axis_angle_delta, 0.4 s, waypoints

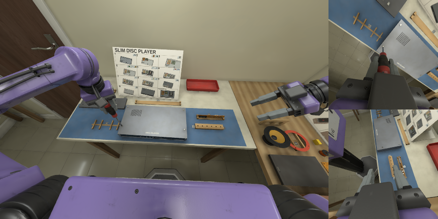R 361 -332 258, 2 71 -71, 100 -3 0, 55. L 380 242 208, 0 0 -100, 44 -90 0, 30. Base. Head 2 55. Camera 121 3 589, 57 2 -82, 4 -100 0

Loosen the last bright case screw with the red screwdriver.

right position: 0.0 0.0 0.0
left position: -0.1 -0.4 0.0; rotation: 0.00 0.00 -1.00 68.5; gripper: 0.0
base: 0.0 0.0 0.0
